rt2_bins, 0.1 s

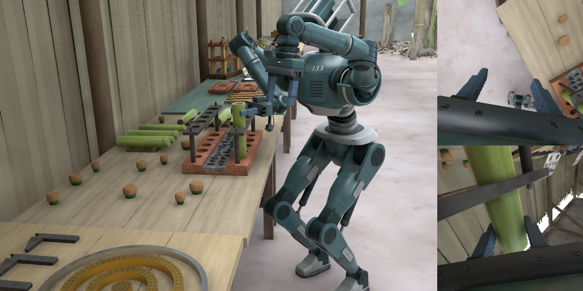R 481 17 961, 100 0 2, 0 100 0, 47. L 584 378 1075, 18 -1 -98, 3 -100 2, 77. Base. Camera 1429 1379 1350, -51 -81 -30, -84 54 -5

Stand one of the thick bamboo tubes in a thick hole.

0 128 128 128 128 128 128 169 128 128 128 128 128 128 78 128 128 128
